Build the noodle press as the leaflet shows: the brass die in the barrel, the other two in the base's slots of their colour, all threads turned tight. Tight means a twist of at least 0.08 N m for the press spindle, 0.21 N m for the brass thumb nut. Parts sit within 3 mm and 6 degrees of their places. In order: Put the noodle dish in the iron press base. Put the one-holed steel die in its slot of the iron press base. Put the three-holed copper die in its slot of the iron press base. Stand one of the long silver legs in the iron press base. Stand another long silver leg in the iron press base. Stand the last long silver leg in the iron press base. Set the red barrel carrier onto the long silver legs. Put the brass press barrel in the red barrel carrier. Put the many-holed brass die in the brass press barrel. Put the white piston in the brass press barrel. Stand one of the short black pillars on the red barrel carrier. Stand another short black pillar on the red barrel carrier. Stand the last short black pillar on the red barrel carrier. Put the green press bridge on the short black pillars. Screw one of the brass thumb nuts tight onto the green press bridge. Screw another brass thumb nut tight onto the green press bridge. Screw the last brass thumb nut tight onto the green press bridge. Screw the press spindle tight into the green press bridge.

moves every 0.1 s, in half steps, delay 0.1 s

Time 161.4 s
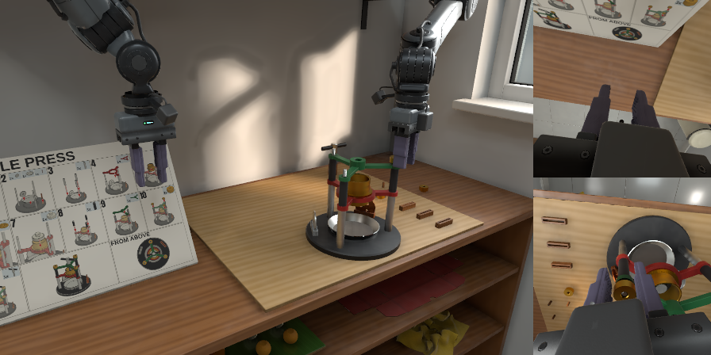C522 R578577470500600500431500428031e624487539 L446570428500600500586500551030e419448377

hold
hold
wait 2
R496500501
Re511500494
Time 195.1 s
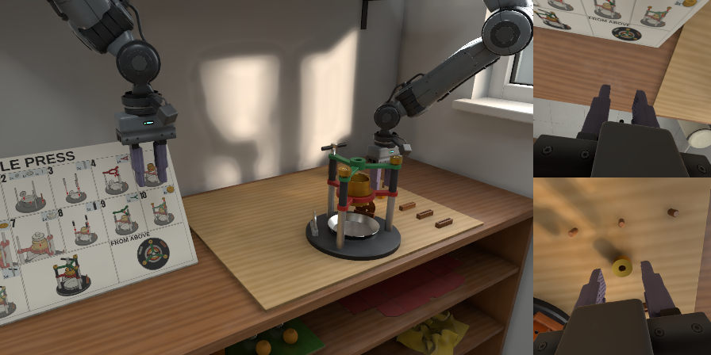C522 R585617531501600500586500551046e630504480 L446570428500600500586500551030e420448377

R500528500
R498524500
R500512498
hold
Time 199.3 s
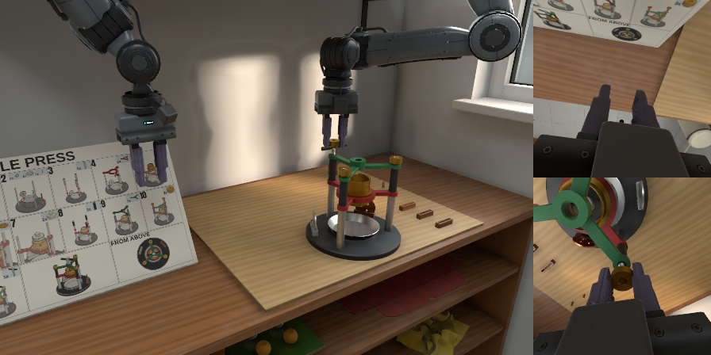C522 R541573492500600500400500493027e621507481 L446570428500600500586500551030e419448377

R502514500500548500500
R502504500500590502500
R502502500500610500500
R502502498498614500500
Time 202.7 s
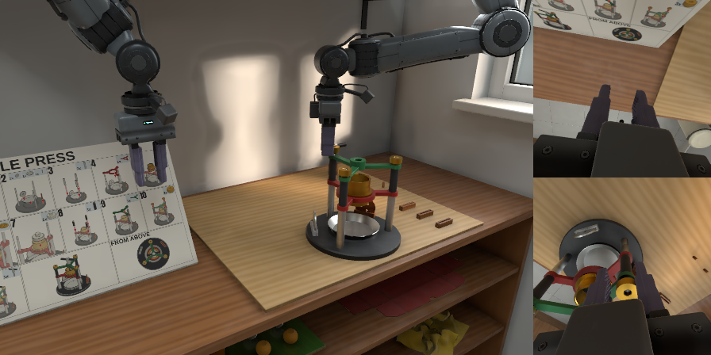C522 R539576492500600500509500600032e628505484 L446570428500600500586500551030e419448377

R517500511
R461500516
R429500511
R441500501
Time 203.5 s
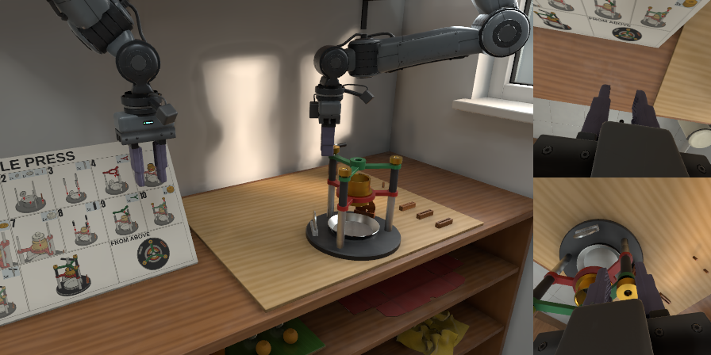C522 R539576492500600500509500600032e628505484 L446570428500600500586500551030e419448377

R517500511
R461500516
R430500509
R441500501
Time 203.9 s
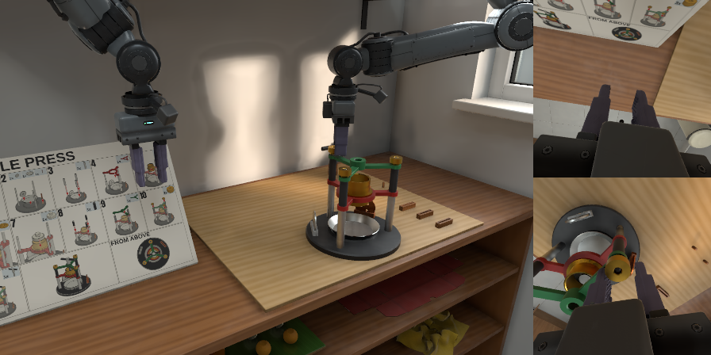C522 R544576493500600499508501600032e631503482 L446570428500600500586500551030e419448377

R481500489
R541502482
R573500489
R559500499
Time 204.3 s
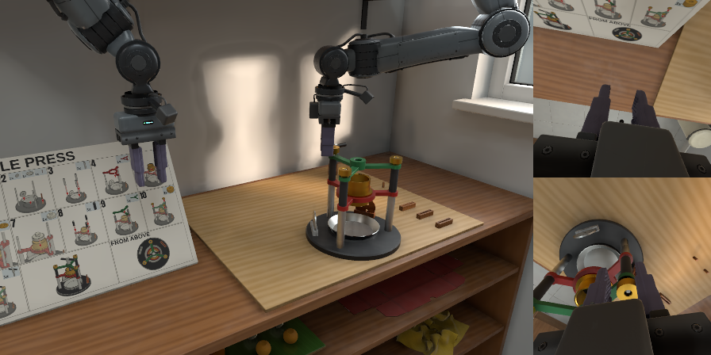C522 R539576492500600500509500600032e628505484 L446570428500600500586500551030e419448377

R517500511
R461500516
R430500509
R441500501
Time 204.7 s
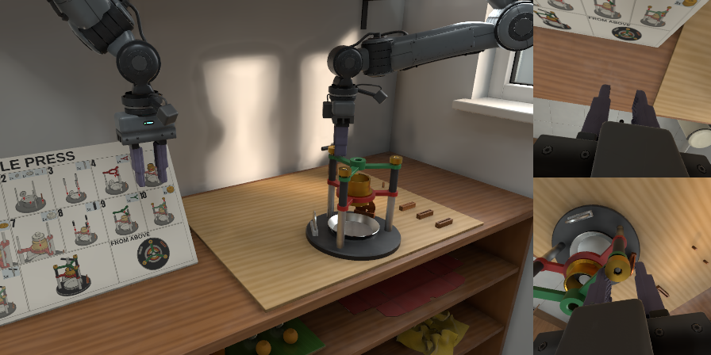C522 R544576493500600499508501600032e631503482 L446570428500600500586500551030e420448377

R483500489
R541502484
R572500491
R559500499
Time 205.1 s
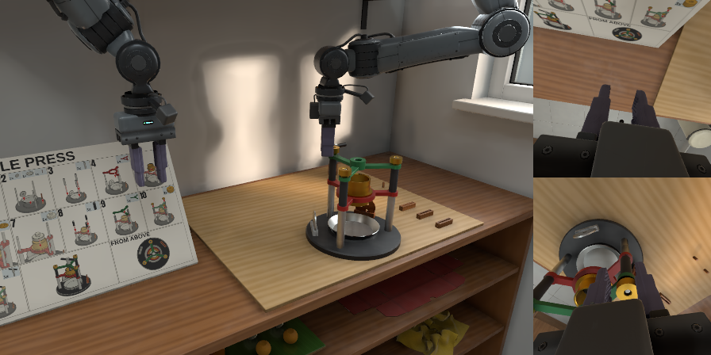C522 R541576492500600500509500600032e632503484 L446570428500600500586500551030e419448377

R517500511
R461500516
R430500509
R439500501
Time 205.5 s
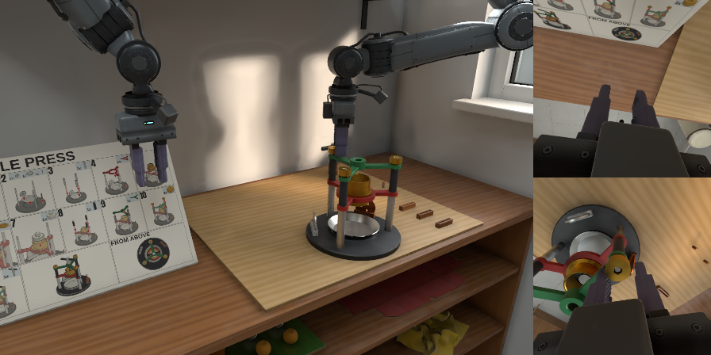C522 R542577493500600499509501600032e627505482 L446570427500600500586500551030e420448377

R477500490
R520500491
R538500500
R530500501
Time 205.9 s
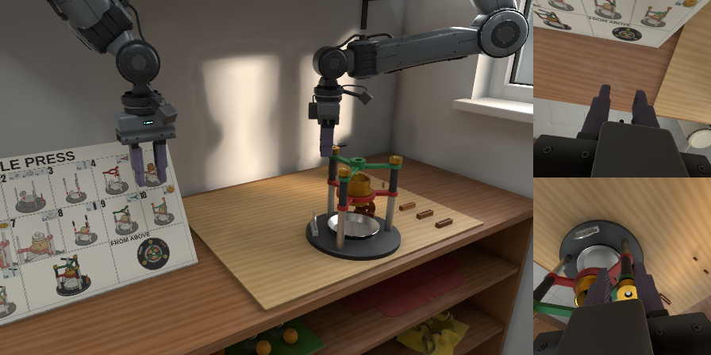C522 R538576492500600500509500600032e626506484 L446570428500600500586500551030e420448377

hold
hold
hold
R481500507
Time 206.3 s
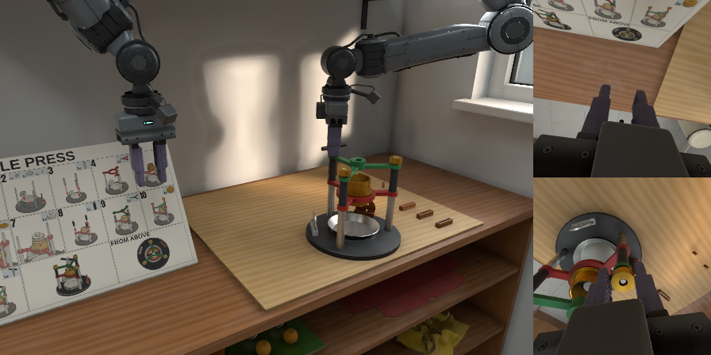C522 R541576492500600500509500600031e629504483 L446570428500600500586500551030e419448377

R464500511
R470500499
R496500487
R541502484
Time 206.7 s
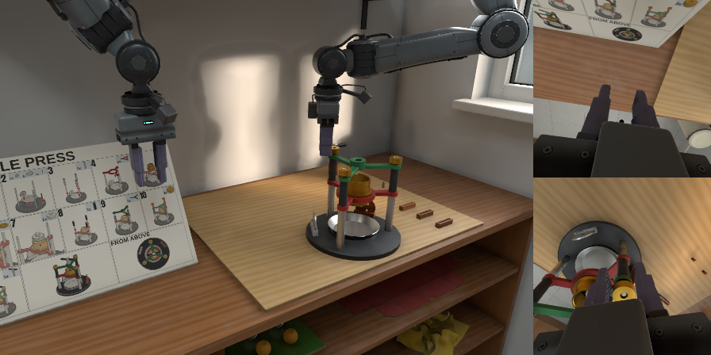C522 R536576493500600500509500600031e625506483 L446570428500600500586501551030e419448377

R570500491
R559500499
R517502511
R461500516
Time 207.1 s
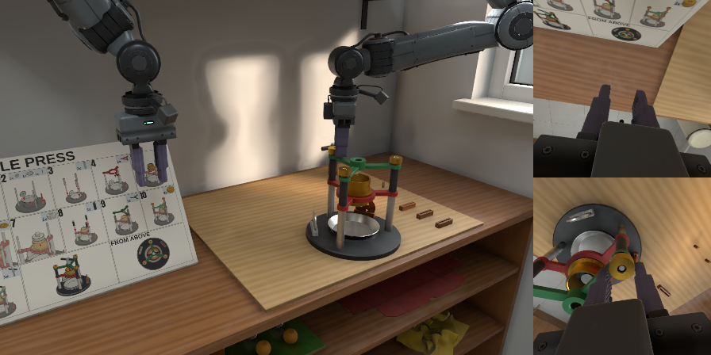C522 R547577492500600500509500600031e634502483 L447570428500600500586500551030e420448377

R429500511
R441498501
R481498489
R541502484
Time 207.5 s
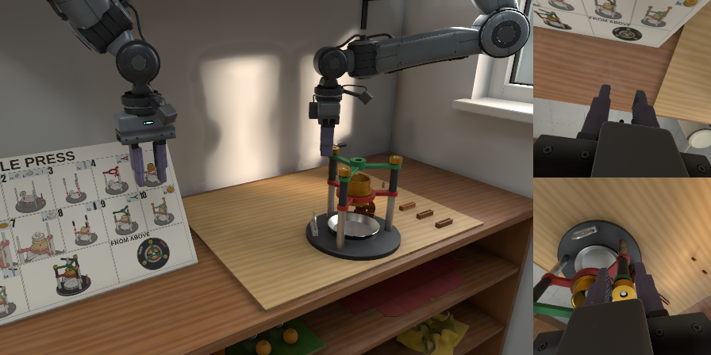C522 R536577493500600500509500600031e625506483 L446570428500600500586501551030e419448377

R572502491
R559500499
R517500511
R461500516
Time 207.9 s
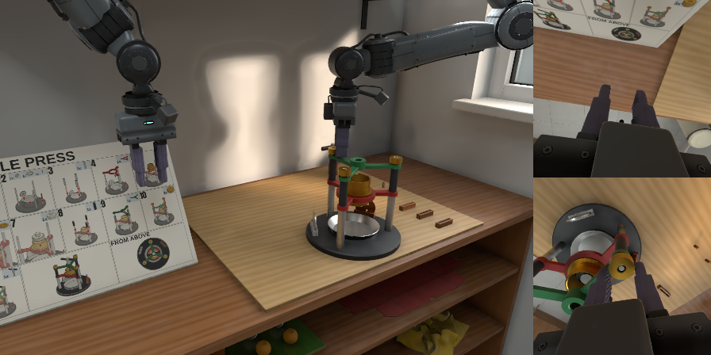C522 R547577492500600500509500600031e634502484 L447570428500600500586500551030e419448377

R430500509
R439500501
R479500491
R520500489
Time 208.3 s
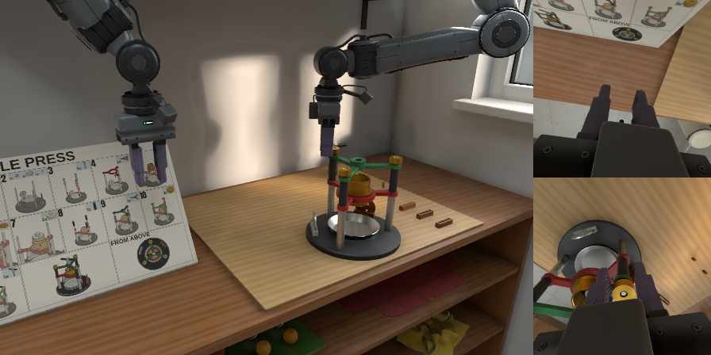C522 R536577493500600500509500600031e625506483 L446570428500600500586501551030e419448377

R536500500
R530500503
hold
hold
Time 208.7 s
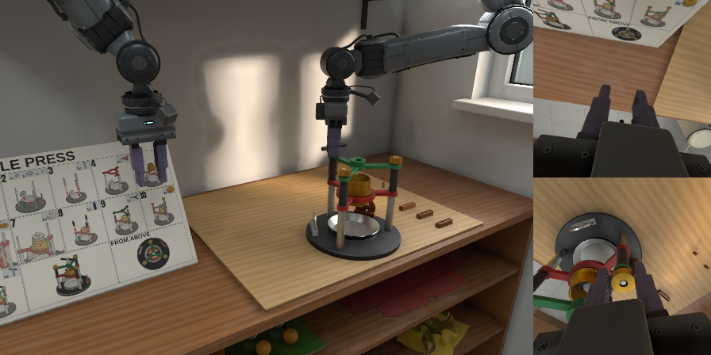C522 R542577492500600500509500600031e629504483 L446570428500600500586500551030e419448377

hold
R500500498500500500469
R500500500
hold
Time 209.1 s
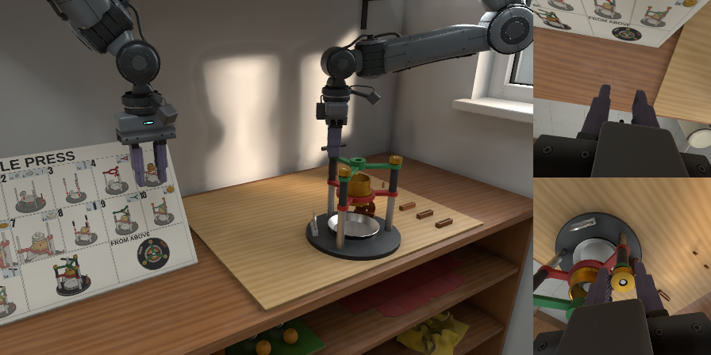C522 R541577492500600500509500600031e629504483 L446570428500600500586500551030e419448377

hold
hold
hold
R500500500500508500500
R500500500500546500500
